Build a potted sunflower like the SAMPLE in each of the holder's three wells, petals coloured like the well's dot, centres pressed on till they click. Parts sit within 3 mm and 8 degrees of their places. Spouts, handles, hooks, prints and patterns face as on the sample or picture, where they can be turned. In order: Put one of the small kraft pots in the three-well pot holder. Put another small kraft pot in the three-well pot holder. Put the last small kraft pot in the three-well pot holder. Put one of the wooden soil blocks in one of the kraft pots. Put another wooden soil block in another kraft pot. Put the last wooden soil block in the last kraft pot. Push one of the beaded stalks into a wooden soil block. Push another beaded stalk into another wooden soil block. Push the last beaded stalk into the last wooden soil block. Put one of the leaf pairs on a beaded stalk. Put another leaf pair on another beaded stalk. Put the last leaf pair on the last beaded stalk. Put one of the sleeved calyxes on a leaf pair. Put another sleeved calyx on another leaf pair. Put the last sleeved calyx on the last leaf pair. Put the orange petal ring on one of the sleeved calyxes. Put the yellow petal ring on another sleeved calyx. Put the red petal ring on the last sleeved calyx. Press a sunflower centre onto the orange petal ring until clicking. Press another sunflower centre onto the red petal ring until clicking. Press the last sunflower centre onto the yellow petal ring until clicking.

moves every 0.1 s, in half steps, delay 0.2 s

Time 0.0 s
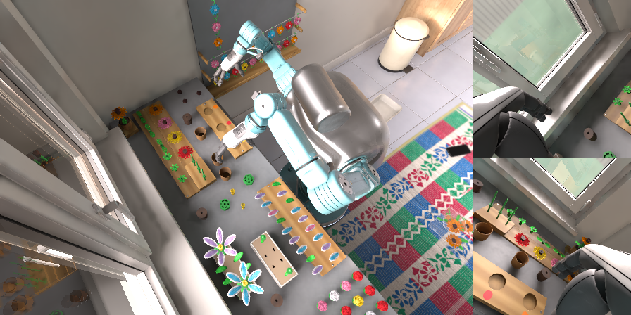C562 R475751480500600500409500459096t515488623i521606624m504606625e521758529 L481711365500600500591500541096t515512623i521394624m504394625e544683317

hold
R500494500 L502494501e494504498
R502482501e492490498 L504480501e485504500
R504468501499500502500e490478497 L504466501499500502500e483498501
R504454501e488464498 L503452503e483492507
R502450501e489456501 L503450503e486486510
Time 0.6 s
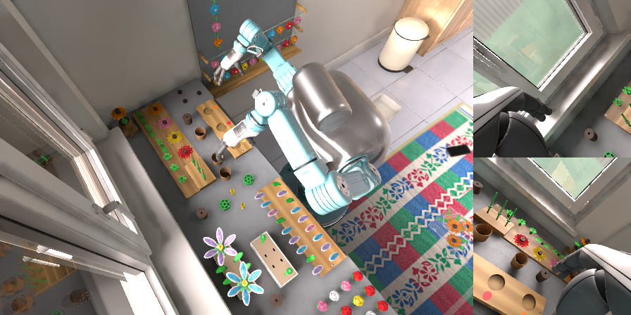C562 R475747480499600500409499459096t515488623i521606624m504606625e519755528 L482707366499600500591501541096t515512623i521394624m504394625e541683317

R500452500e494454500 L500454500e493480510
R500454500e499454502 L501456498e495476509
R500456500e501454503 L500456500e497476510
R500460500e503458503 L498460499e497478510
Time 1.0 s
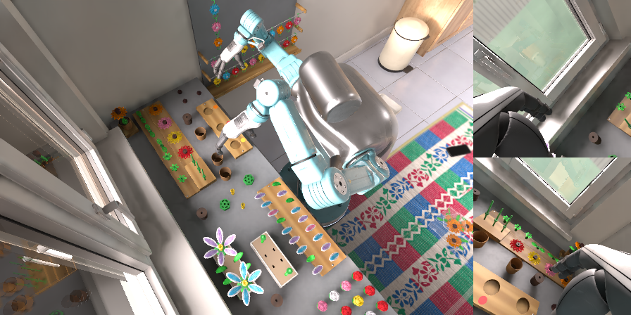C562 R476736480499600500409499459096t515488623i521606624m504606625e518745529 L482696366499600500591501541096t515512623i521394624m504394625e540679319

R498462499e502460501 L498462499e497480510
R498458499e500458500 L498460499e496480511
R498460499e500458500 L498462499e494482513
R498470499e503468499 L496472499e491490510
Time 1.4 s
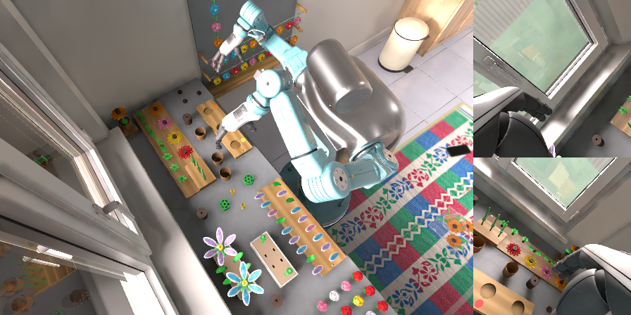C562 R476727480499600500409499458096t515488623i521606624m504606625e518736529 L482687366499600500591501541096t515512623i521394624m504394625e539674321

R496486499501500498500e501484496 L494486498501500498500e487504507
Re499496496 L496498499e488510505
hold
hold
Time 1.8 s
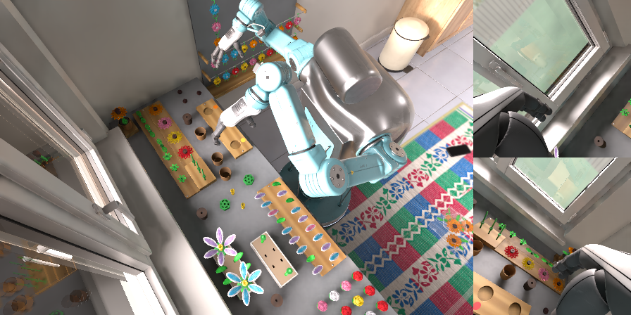C562 R475723480500600500409500459096t515488623i521606624m504606625e518732528 L481684366500600500591500541096t515512623i521394624m504394625e537674323

hold
hold
E491496
E469486
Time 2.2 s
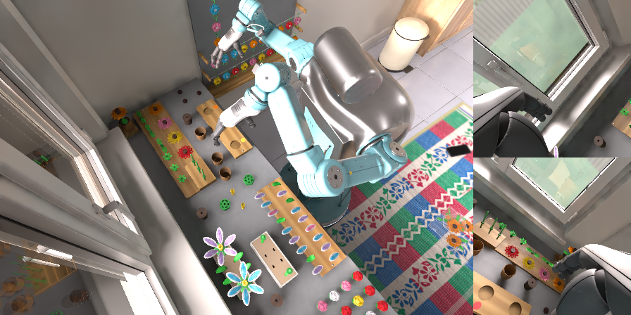C562 R475723480500600500409500459096t515488623i521606624m504606625e518732528 L481684365500600500591500541096t515512623i521394624m504394625e537674323

E437472
E405457
E378445
E361437
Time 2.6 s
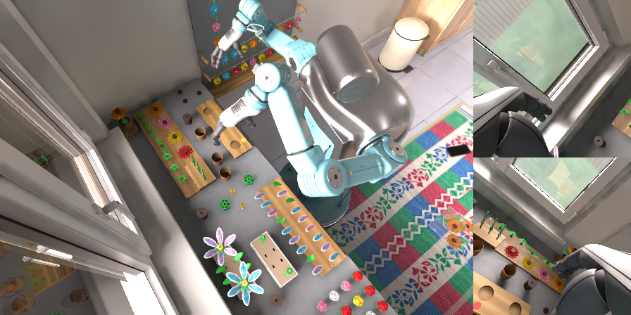C562 R475723480500600500409500459096t515488623i521606624m504606625e518732528 L481684365500600500591500541096t515512623i521394624m504394625e537674323

E356435
E364439
E384448
E415462
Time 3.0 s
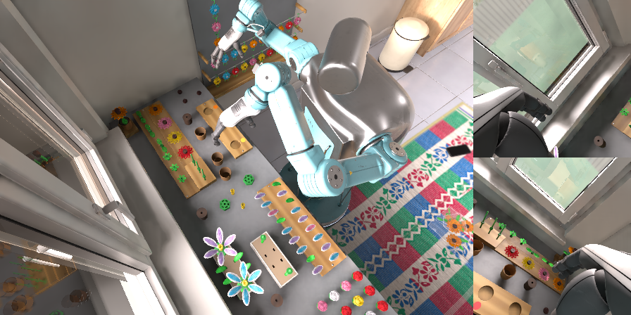C562 R475723480500600500409500459096t515488623i521606624m504606625e518732528 L481684365500600500591500541096t515512623i521394624m504394625e537674323

E450478
hold
hold
hold
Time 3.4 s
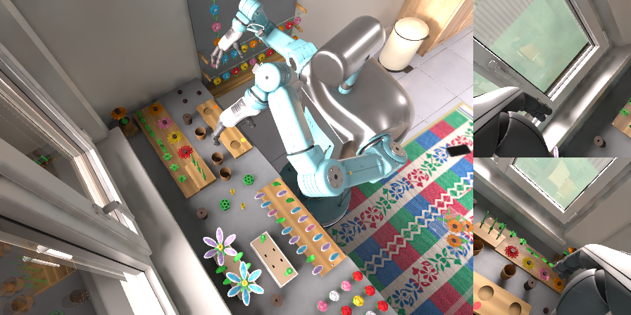C562 R475723480500600500409500459096t515488623i521606624m504606625e518732528 L481684365500600500591500541096t515512623i521394624m504394625e537674323

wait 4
R499500499
R494504495499500499500
R487510488497498497500e490508493
R481516482496498499500e485514486
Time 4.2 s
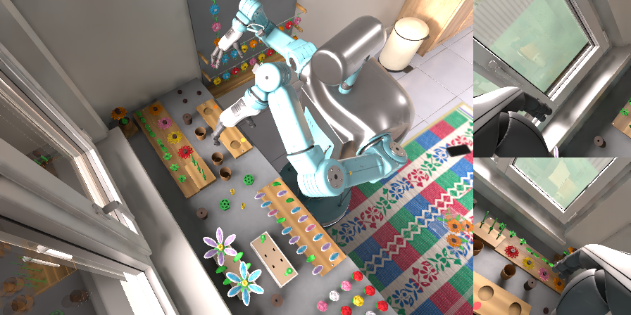C562 R475723479500600500409500459096t515488623i521606624m504606625e518732528 L481684365500600500591500541096t515512623i521394624m504394625e537674323

R475520474496496499500e482516484
R472522469494494497500e478516482
R469526460494494497500e475518480
R464530453496494499500e471518476
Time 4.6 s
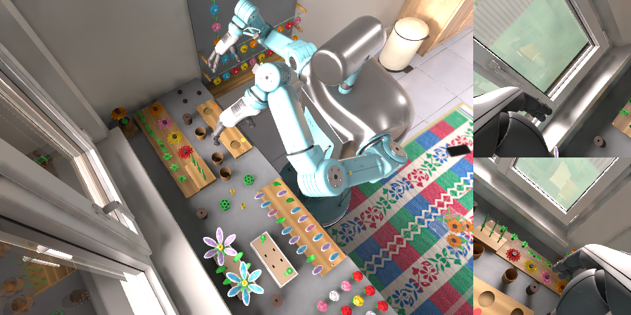C562 R470727475502600497410500456096t515488623i521606624m504606625e514735525 L481684366500600500591500541096t515512623i521394624m504394625e537674323

R464530448497492500500e469516471
R467532442497490500500e468516470
R468530438499490499500e466514469
R469530436500488500500e465512467
